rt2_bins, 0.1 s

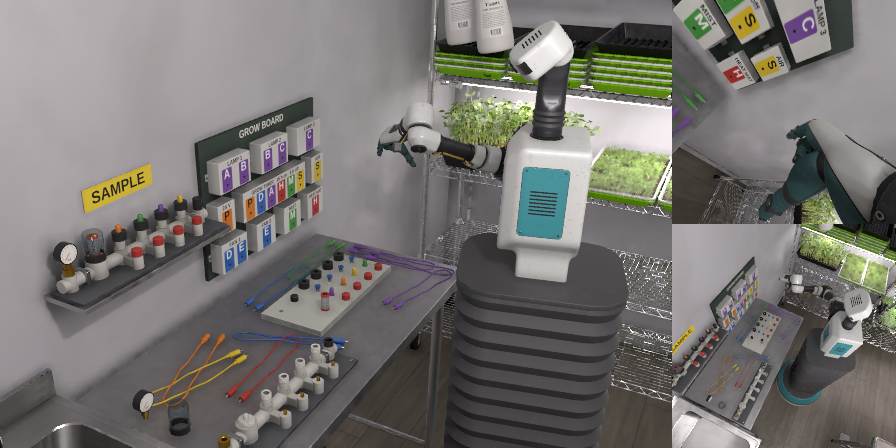R 402 -505 292, -9 -51 -86, 94 -34 10, 72, tips 15 -12 123, 15 106 124, 6 44 74, -10 40 66, -21 39 60. Base. Camera 38 1513 975, 24 -88 -40, -96 -26 0

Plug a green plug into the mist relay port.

0 135 123 121 129 125 126 65 128 128 128 128 128 128 128 128 128 128 128 128 128 128 128 128 128 128
